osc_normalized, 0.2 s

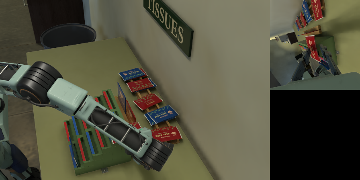R 500 -225 162, 0 82 -57, 0 -57 -82, 42. Base. Camera 274 -968 971, 25 75 -61, 95 -32 -1

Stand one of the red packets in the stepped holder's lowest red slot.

[-0.015, 0.042, -0.009, 0.000, 0.000, 0.000, 0.39, 0.000, 0.000, 0.000]
